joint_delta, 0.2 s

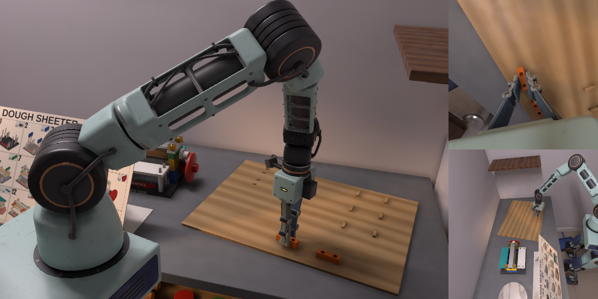R joints 52 56 39 100 -49 43 -67, 490 -198 837, -1 1 -100, 99 -17 -1, 15. Torso joints 408. Base. Camera -392 -474 1509, 80 41 -44, 47 -88 2

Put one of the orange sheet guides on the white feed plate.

R492461516515532518532485 B500500500
